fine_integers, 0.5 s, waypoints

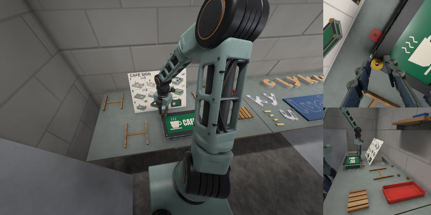R 438 49 87, 0 -1 -100, -68 -73 1, 33. Base. Head -8 50. Camera -4 124 691, 63 -9 -77, -15 -99 0
43766,4897,8725,29182,-11439,-20,3260,0,0,0,-1476,8798

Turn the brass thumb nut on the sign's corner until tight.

43766,4975,8733,30849,5524,-65,3260,-15,-9,0,-1468,8794
